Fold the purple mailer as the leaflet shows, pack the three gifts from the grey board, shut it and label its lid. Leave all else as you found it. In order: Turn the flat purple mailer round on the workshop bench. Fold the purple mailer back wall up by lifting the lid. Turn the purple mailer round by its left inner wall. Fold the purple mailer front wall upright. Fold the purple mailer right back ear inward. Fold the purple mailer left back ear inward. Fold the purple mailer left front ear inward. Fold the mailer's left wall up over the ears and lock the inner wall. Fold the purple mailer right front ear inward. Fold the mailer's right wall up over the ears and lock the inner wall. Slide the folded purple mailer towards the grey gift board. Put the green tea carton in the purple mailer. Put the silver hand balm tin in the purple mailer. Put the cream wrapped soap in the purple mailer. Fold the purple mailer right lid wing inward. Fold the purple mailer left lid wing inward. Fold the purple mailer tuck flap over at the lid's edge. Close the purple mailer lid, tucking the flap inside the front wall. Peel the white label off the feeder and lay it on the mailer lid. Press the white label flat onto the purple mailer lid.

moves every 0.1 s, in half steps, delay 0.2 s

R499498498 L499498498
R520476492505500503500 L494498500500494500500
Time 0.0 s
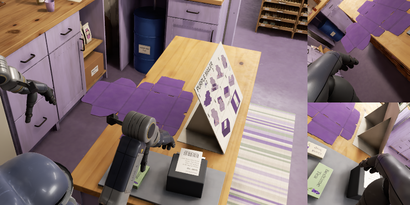C536 R505687435500600500547500588096t515488623i521606624m504606625r487607622l472604602e475693365 L411675473500600500453500412096t515512623i521394624m504394625r487393622l472396602e332665444

R552444480511500509500 L484496503500484500500
R576426475514500512500 L478494503500476500500
R584428474515500514500 L478492503500474500500
R587438476517500514500 L478494505500476500500
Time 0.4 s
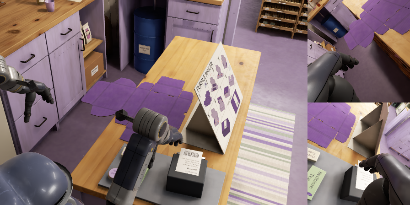C536 R513679433495600505547498588096t515488623i521606624m504606625r487607622l472604602e478691367 L409675474500600500460500408096t515512623i521394624m504394625r487393622l472396602e332665444

R589446477517500514500 L476494505501476502500
R592452480517500514500 L476494505501476502500
R595458483517500514500 L478494505500476500500e494484508
R598462485519500515500 L476494505500476500500e486472510
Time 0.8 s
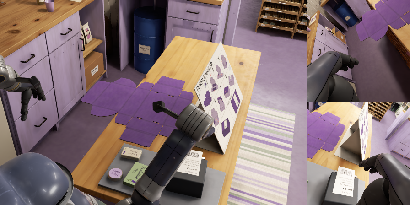C536 R532665429484597517548492588096t515488623i521606624m504606625r487607622l472604602e491682372 L404673476500600500479500402096t515512623i521394624m504394625r487393622l472396602e332665445

R600464486519500515500 L475494506500476500500e485468511
R605468489519502515500 L476494503500476500500e485466511
R608472492519502515500 L476494503500476500500e486464510
R603480494519502513500 L478496505500478500500e490464509
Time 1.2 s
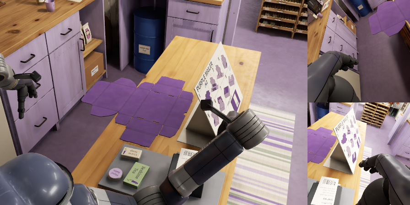C536 R554657427473591530549486586096t515488623i521606624m504606625r487607622l472604602e504670373 L399672477500600500497500400096t515512623i521394624m504394625r487393622l472396602e329660446

R591488495516500512500 L480496504500480500500e490472507
R581492498514500510500 L482496503500482500500e496474507
R552496499508502506500 L488496502500490500500e495480506
R518498499
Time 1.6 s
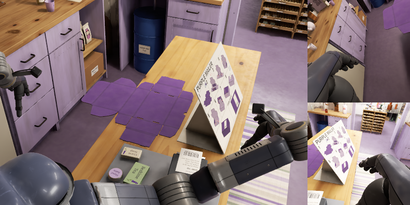C536 R576653427463583542550480584096t515488623i521606624m504606625r487607622l472604602e516654369 L394671478500600500514500401096t515512623i521394624m504394625r487393622l472396602e326653448

L496500499500500500500
hold
L498500499
hold
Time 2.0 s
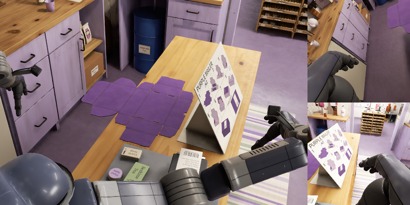C536 R581652427461581544551479583096t515488623i521606624m504606625r487607622l472604602e520647367 L393671479500600500517500401096t515512623i521394624m504394625r487393622l472396602e325650449

R495500497
L499498496
hold
hold
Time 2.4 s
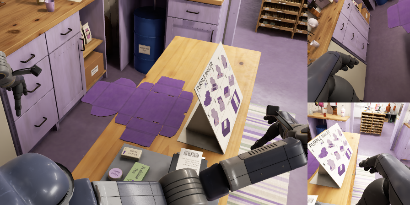C536 R581652427462581544551479583096t515488623i521606624m504606625r487607622l472604602e520647367 L393671479500600500517500401096t515512623i521394624m504394625r487393622l472396602e325650449

R454498520502500493500t500502501i500498501m500498500r500498500l500498501 L507508489502502501500e504490505
R413498543505498488500t500505501i500495501m500495500r500495500l500497502 L519516482505506503500e505478511
R394500557505496484500t500504501m500495500r500495500 L523520480507508504500e508472514
R388498559505496482500t500507501i500494500m500495500r500495500 L523520480507508504500e509470516
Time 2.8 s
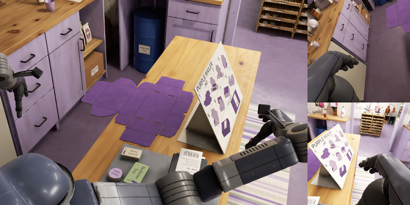C536 R575653430465582545550476583096t515489623i521604625m504605625r488605622l472603603e518652369 L395672477499600501516501401096t515512623i521394624m504394625r487393622l472396602e325649449

R388500559505496484500t500506500i500495500m500495500r500495500l500497502 L525520478507510504500e518464518
R392502558505496484500t500505500i500495500m500495500r500495500l500496502 L526520475506510505500e520466519
R394504557505496484500t500504500i500495500m500495500r500495500 L526520475506508505500e525470520
R396508557505496484500t500505500i500495500m500495500r500495500l500498501 L528522477507508504500e534468521
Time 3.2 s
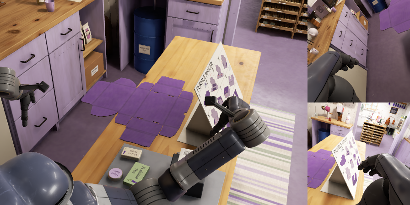C536 R551653444475584548545467583085t515497625i521596625m504598625r488598622l472600605e502668377 L401677473496600507508507401096t515512623i521394624m504394625r487393622l472396602e328642453

R399518558505496484500t500505500i500495500m500495500r500495500l500498501 L528522477507508504500e537478520
R399530558505496482500t500505500i500495500m500495500r500495500 L526520475506510505500e536496514
R400542558505496482500t500505500i500495500m500495500r500495500l501497501 L526520475506510505500e537506512
R402552557507496481500t500505500i500495500m500495500r500495500l501496502 L527522477507508504500e540506513
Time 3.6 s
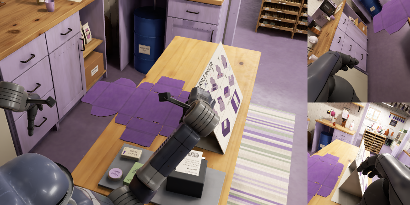C536 R528656457485585550537458583073t515503624i521590625m504592625r488592622l472597606e487679379 L407682469493599512502513401096t515512623i521394624m504394625r487393622l472396602e335636457

R405558558507496483500t500504500i500495500m500495500r500495500 L527522477507508504500
R407560558505496484500t500504500i500495500m500495500r500495500l500494502 L528520477507508504500
R411560558505498484500t500504500i500495500m500495500r500495500l500492501 L528520477507508504500
R414560560505498484500t500504500i500495500m500495500r500495500l500493501 L526522475506510505500
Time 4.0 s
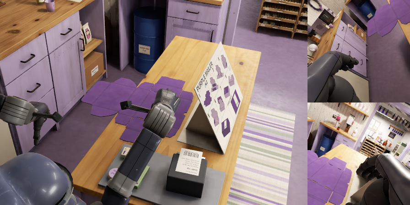C536 R507668471495584554529450582061t515508624i521584625m504586625r488586622l473592608e473689374 L413687464491598518494518402096t515512623i521394624m504394625r487393622l472396602e344637460

R416562561505498484500t500504500i500495500m500495500r500495500l500495500 L526522475506510505500
R419566562506498486500t500504500i500495500m500495500r500495500l500495500 L527522477507508504500
R423570563506496486500t500504500i500495500m500495500r500495500l500495500 L528520477507508504500
R427570562504496486500t500504500i500495500m500495500r500495500l500496500 L528520477506508505500e544506501
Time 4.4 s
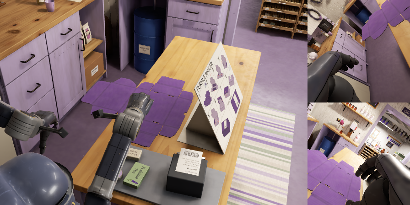C536 R488682485505582557521444580050t515513624i521577625m504579625r488579622l473583609e463693370 L419692459489596524487523403096t515512623i521394624m504394625r487393622l472396602e354640461

R450548542503498491500t500504500i500495500m500495500r500495500l500495500 L520514483505506503500
R479518515t500504500i500495500m500495500r500495500l500495500
Rt500504500i500495500m500495500r500495500l500495500
Rt500505500i500495500m500495500r500495500l500495500 L499498496
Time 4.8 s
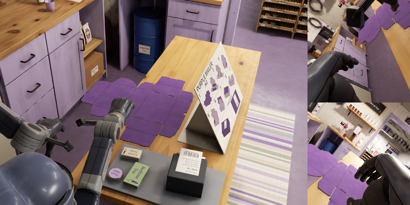C536 R475695496510580559514440579039t515518624i521571625m504573625r488573622l473577609e458693371 L424696456488595529481526405096t515512623i521394624m504394625r487393622l472396602e363642461

Rt500505500i500495500m500495500r500495500l500495500
Rt500505500i500495500m500495500r500495500l500495500
R502498499t500505500i500495500m500495500r500495500l500495500
R506498498t500505500i500495500m500495500r500495500l500495500
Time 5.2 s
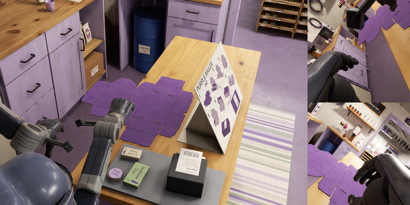C536 R475695496510580559514440579027t515523625i521565625m504567625r488567622l472570609e458693371 L424696456488595529482526405096t515512623i521394624m504394625r487393622l472396602e363642461

Rt500505500i500495500m500495500r500495500l500495500
Rt500505500i500495500m500495500r500495500l500495500
Rt499505500i500495500m500495500r500495500l500495500
Rt499505500i500494500m500495500r500495500l500495500
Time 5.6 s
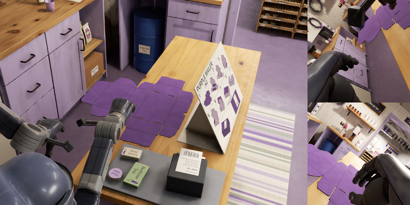C536 R476695496510580559514440579015t516529625i521558626m504560625r488560622l472564609e458693371 L424696456488595529482526405096t515512623i521394624m504394625r487393622l472396602e363643461

Rt500505500i500494500m500495500r500495500l500495500
Rt500506500m500495500r500495500l500495500
Rt500506500m500496500l500495500 B499503496
Rt500506500 B497509487
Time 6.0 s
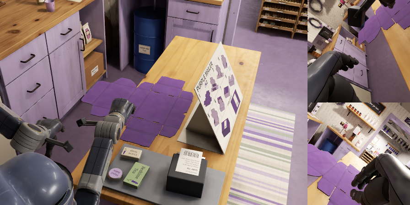C536 R476695496510580559514440579003t515535625i521552626m504554626r488554622l472558609e458693371 L424696456488595529482526405096t515512623i521394624m504394625r487393622l472396602e363643461

Rt500503499i500498499 B495517477
R495496497t501511496i500494497m500497498 B493524468
Rt502514495i499492497m500496498 B491531460
Rt501507498i500496499m500498499 L494500500 B490537452
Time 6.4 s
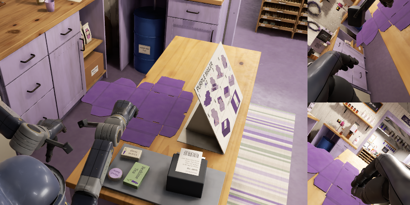C536 R479695493513580559518440578000t515540625i521551626m504551625r488551622l472553609e455693370 L425696455489595529477526406096t515512623i521394624m504394625r487393622l472396602e364643463

Rt501503499i500497499m500499500 B489543445
Rt501502499 B487547438
Ri500498499 B486551433
Rt501503499 B486555428
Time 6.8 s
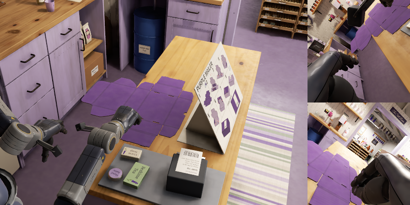C536 R483695483522580556530440574000t515541624i521550625m504550625r488551622l472553609e442693365 L424696455494595531462526411096t515512623i521394624m504394625r487393622l472396602e365643471

B486558425
B486559423
Ri500501500 B486559422
B486559422
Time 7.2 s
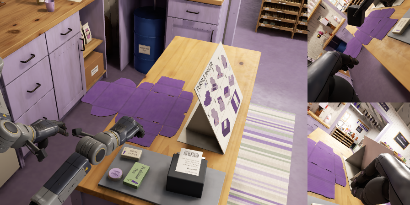C536 R488695468534580549546440565000t514539624i521548625m504549625r488551622l472553609e422693362 L423696453501595531443526422096t515512623i521394624m504394625r487393622l472396602e370643482

B485558423
Rt500504499 B486557426
B486554429
Rt500503498 B487550434
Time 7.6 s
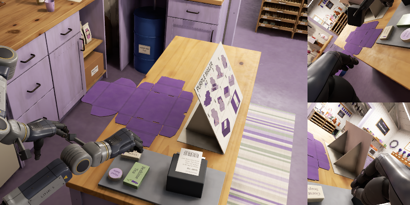C536 R489695451545580540560440553000t514539624i521548625m504549625r488551622l472553609e399693364 L423696452508595530426526438096t515512623i521394624m504394625r487393622l472396602e377643493

B488545440
Rt501504498 B490540448
Rt501504499 B491534455
B492528463
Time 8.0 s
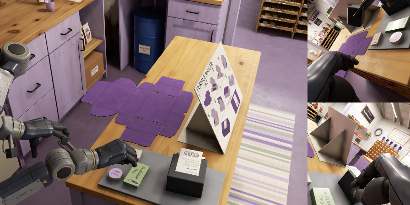C536 R486695437552580530570440540000t514539624i521548625m504549625r488551622l472553609e381693370 L422696452514595528415526454096t515512623i521394624m504394625r487393622l472396602e386643501

B493521472
B496514481
B498507490
B500504498
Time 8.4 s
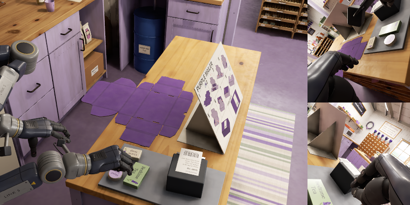C536 R484695431555580524573440532000t514539624i521548625m504549625r488551622l472553609e371693376 L422696452517595526411526463096t515512623i521394624m504394625r487393622l472396602e392643504

B503507501
B506515501
B509524501
Ri500502500 B511532502
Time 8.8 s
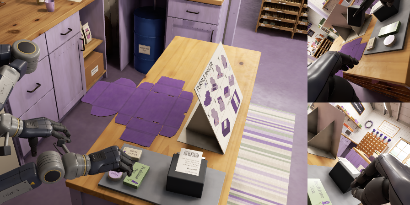C536 R485695431555580524574440531000t514539624i521548625m504549625r488551622l472553609e370693378 L422696453517595526411526464096t515512623i521394624m504394625r487393622l472396602e393643506

B514539503
B516545504
B518550504
B520554503
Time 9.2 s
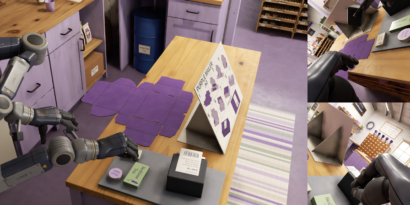C536 R489695449555580524573440532000t514539624i521548625m504549625r488551622l472553609e374693392 L426696470517595526411526463096t515512623i521394624m504394625r487393622l472396602e396643521

B522558503
Ri501502500 B522561504
B523563505
Rt500503499 B523564505
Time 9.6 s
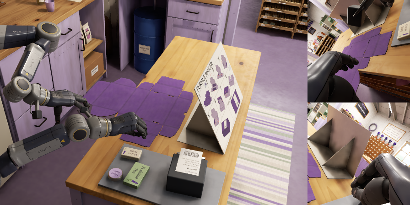C536 R495695476555580525573440533000t514539624i521548625m504549625r488551622l472553609e381693417 L433696496517595526411526462096t515512623i521394624m504394625r487393622l472396602e402643546

B523564504
B523563504
B522561504
B521558504
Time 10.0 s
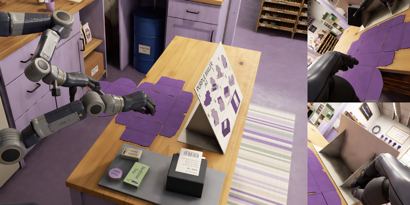C536 R502695508554580525573440534000t514539624i522548625m504549625r488551622l472553609e389693447 L439696528516595526412526461096t515512623i521394624m504394625r487393622l472396602e407643577

Ri500502500 B520554504
B518549504
B516543503
B514537502
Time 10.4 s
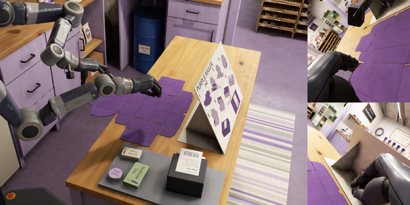C536 R508695537554580526572440535000t514539624i522548625m504549625r488551622l472553609e395693475 L445696556516595526412526460096t515512623i521394624m504394625r487393622l472396602e413643605

B511530502
B508523502
B506516501
B503508500
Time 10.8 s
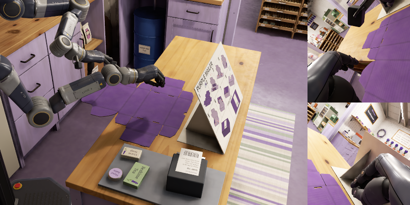C536 R511695554554580526572440535000t514539624i521548625m504549625r488551622l472553609e400693493 L448696573516595527413526459096t515512623i521394624m504394625r487393622l472396602e416643623

hold
hold
hold
hold
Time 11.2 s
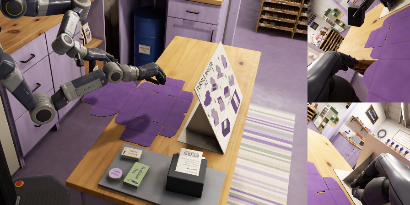C536 R512695558554580527572440535000t514539624i521548625m504549625r488551622l472553609e401693498 L449696576516595527413526459096t515512623i521394624m504394625r487393622l472396602e417643628

hold
hold
Rt501504499 Lt500504499i500495498m500498499
Lt498512494i500491495m500491495r500495497l500498498
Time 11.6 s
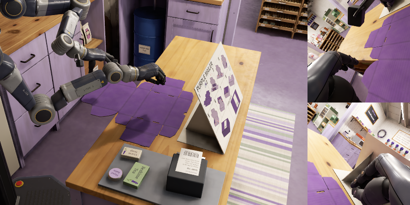C536 R512695557554580527572440535000t514539624i521548625m504549625r488551622l472553609e401693498 L449696576516595527413526459096t515512623i521394624m504394625r487393622l472396602e417643628

Lt501519489i500480487m500483489r500487492l499491494
Lt501518486i500481485m500482487r500484489l499487490
Lt502513489i500486488m500489491r500483488l497481483
Lt500506494i500493493m500492493l498487487
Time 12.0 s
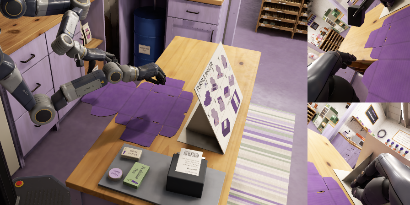C536 R512695557554580527572440535000t514539624i521548625m504549625r488551622l472553609e401693498 L449696576516595527413526459096t515527615i521380617m504381618r487384616l472392600e417643628

Lt499502497m500495496r500493494
Lt499501499l500497496
R504506499 L497504490
R526536509500502500500 L499524463
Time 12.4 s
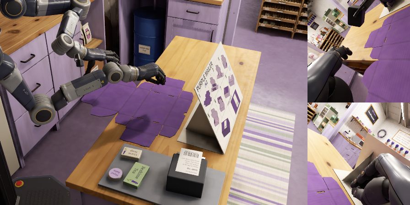C536 R512695557554580527572440535000t514539624i521548625m504549625r488551622l472553609e401693498 L449696576516595527413526459096t515536607i521370607m504370609r487370606l469376585e417643628

R545566518t500503499 L502544437500502500500
R550580518 L502556432e523538432
R540582513501502498500 L503562441500502500500e517532440
R519576507 L500566460
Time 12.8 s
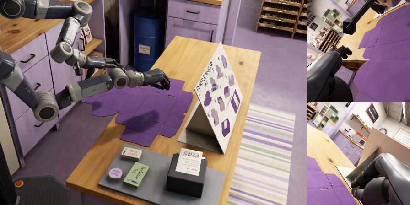C536 R519705560554580526572440535000t514539624i521548625m504549625r488551622l472553609e404691500 L449703567516595527412526460096t515536607i521370607m504370608r487369605l470376585e420647620

R501566504 L497568484
R496550501 L499564502
R496534501 L502558512e491516505
R498516501 L505546515
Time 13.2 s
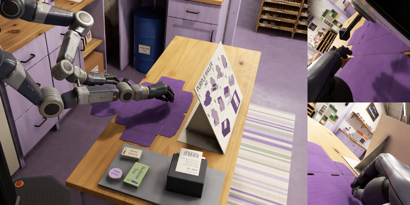C536 R523722561554580526572440534000t514539624i521548625m504549625r488551622l472553609e408688503 L450718560516595527412526460096t515536607i521370607m504370608r487369605l470376585e421655610

Rt502513494i500496497m500497498 L506532513
Rt504522489i499489494m500494496 L502516508
R499508498499500502500t504525487i498487493m501492496 L501504504
Rt503521489i497488494
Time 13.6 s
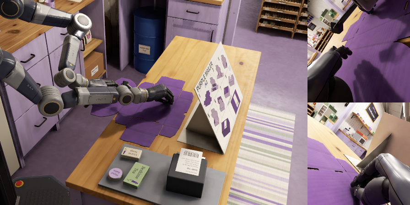C536 R523724562555579526572439534000t514544622i522550625m504550625r488551622l472553609e408687504 L451727563516595527412526460096t515537606i521370607m504370608r487369605l470376585e419659611

Rt501510495i496492497m501495498r500496500l500495500
Rt499501499i496497499m500497499
Rt498492502i497501501m499499500
Rt498492502i499501501 L499498498
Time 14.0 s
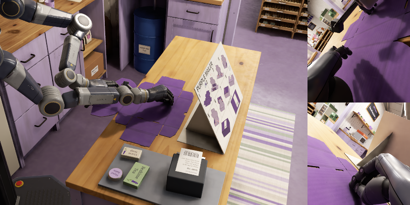C536 R523725562555580526572440534000t515550620i525547624m505550625r488549622l472551610e408687504 L451728563516595527412526460096t515537606i521370607m504370608r487369605l470376585e419659612

Rt499493502r500499500
R498502499
Ri500501500
Rt499494501
Ri501501500
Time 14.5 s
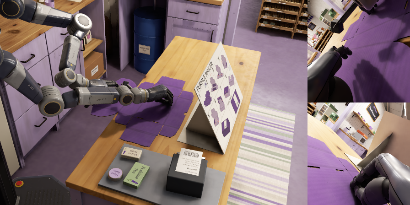C536 R523724562555580526572440534000t513546620i523548625m504550625r488547622l472548609e408687504 L451727563516595527412526460096t515537606i521370607m504370608r487369605l470376585e419659611

Rt500499501i500499500 L501498502
R498504499 L502494506500502500500
R495506504t501500502i499499500 L497494509
R489506512t501500501i498498499 L490498516
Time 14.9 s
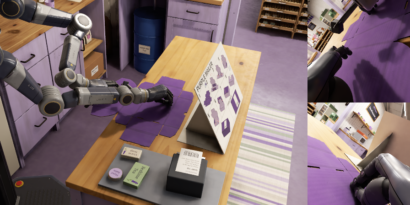C536 R523724562555580526572439534000t513545620i523547624m504550625r488547622l472548609e408687504 L451727563516595527412526460096t515537606i521370607m504370608r487369605l470376585e419659612

R487504512t502500501i498497499m501498499 L490500528
R488504508500496500500 L493500544500502500500e489482541
R489504504i499497499 L492498555500504500500e485474548
R488504502499494498500 L492498557500504500500e482472551
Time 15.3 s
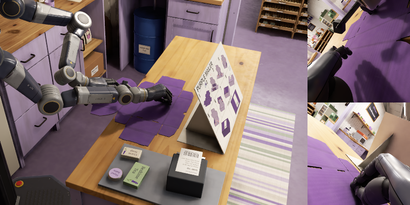C536 R522725563555579526572439534000t512546621i522547625m503551626r488547622l472548609e407687506 L450727567516595526412526461096t515537606i521370607m504370608r487369605l470376585e418658616

R486504502501494498500t502500501 L493500561501506502500
R485504500502494499500t503501501i498495498 L497500566502506501500
R484504501502492499500 L499498571502506499500t499499499e471462555
R483504499501492498500t503500501 L500498575502506499500e470454553
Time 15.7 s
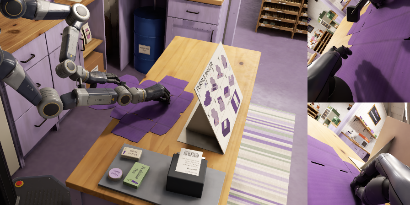C536 R520725565555578529569438536000t513547621i522548625m504551626r488547622l472548609e407689502 L449727580517595526410525464096t516537606i521370607m504370608r487369605l470376585e414652627

R480504498501492498500 L502500577502506501500e457464557
R476504497501492498500 L504500574502506501500e437484561
R473504494501492498500i499494498l500501500 L506498575502506499500e423494561
R470504492502490499500 L510498574500508500500e416496555
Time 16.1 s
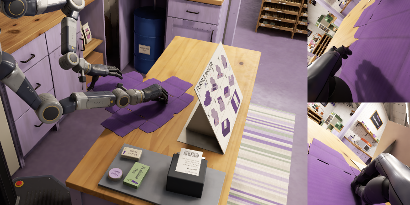C536 R517725565555577533566436539000t512548621i521550625m504552626r488547622l472548609e408690495 L449727596518595526408526469096t515536606i521370607m504370608r487369604l470376585e406643640

R470504490502490499500t503500500i499496498r500504500l500504500 L515498575497506497500e409498551
R468504491501490498500t503501500 L519496576492504494500t500501500e406502541
R464504492501490498500t504502500i499495498m500495498 L521496575489504493500e407504532
R464504492502490499500t504499501i499494498m500496498r500497500l500497500 L525496576489504493500e429496522
